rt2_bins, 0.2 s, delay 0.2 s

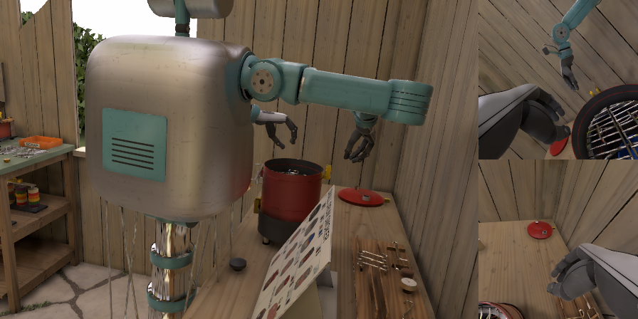R 417 -400 1094, 1 44 -90, 78 -57 -27, 12, tips 15 34 124, 21 61 125, 4 61 125. L 375 -197 1116, 25 -43 -87, -44 75 -50, 21, tips 15 -29 125, 21 -64 125, 4 -65 125. Base. Camera -830 -552 1401, 88 38 -27, 41 -91 6

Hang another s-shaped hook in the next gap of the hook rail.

0 119 115 97 110 116 142 222 128 128 128 128 128 128 128 128 128 128 128 128 128 128 128 200 128 128 128 128 128 128 128 128 128 128 128 128
